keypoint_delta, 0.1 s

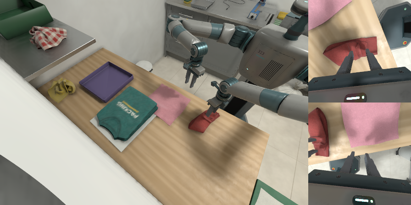R 229 696 635, 0 100 0, -54 0 84, 38. L 359 778 452, -3 100 -2, 85 3 53, 46. Base. Camera 839, -1 82 57, 100 1 0

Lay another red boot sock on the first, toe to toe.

R501500500499500500499499500 L541485524491502496491496496 B500500500
